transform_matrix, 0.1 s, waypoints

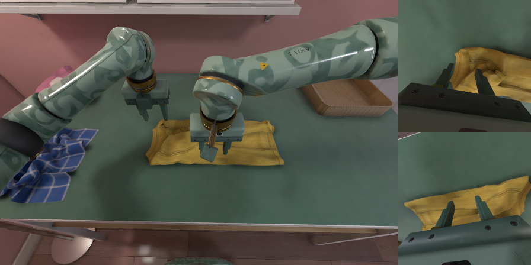R 414 -39 88, 5 -2 -100, 0 100 -2, 49. L 537 134 86, 5 -2 -100, 0 -100 2, 50. Base. Head 0 52. Camera 180 0 456, 62 0 -78, 0 -100 0
right matrix: -0.999 0.002 0.051 0.414 0.001 1.000 -0.020 -0.039 -0.051 -0.020 -0.999 0.088; gripper: 0.049
left matrix: 0.999 0.003 0.054 0.537 0.004 -1.000 -0.023 0.134 0.054 0.024 -0.998 0.086; gripper: 0.050
base: 0.000 0.000 0.000
head: -0.001 0.901

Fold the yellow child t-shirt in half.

right matrix: -0.996 -0.001 0.092 0.415 0.000 1.000 0.004 0.012 -0.092 0.004 -0.996 0.086
left matrix: 1.000 0.004 0.027 0.548 0.005 -0.999 -0.036 0.136 0.026 0.036 -0.999 0.082
head: -0.001 0.890
